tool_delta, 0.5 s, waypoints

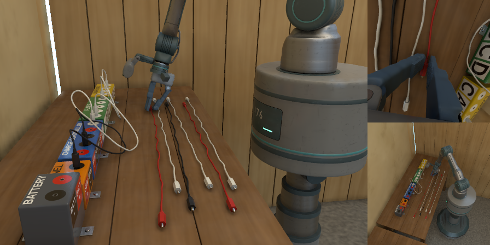R -133 367 1191, -28 94 -19, -95 -30 -11, 10. Base. Camera 1160, 0 34 94, 100 0 0

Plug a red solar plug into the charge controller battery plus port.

R490501471501501501515 B500500500
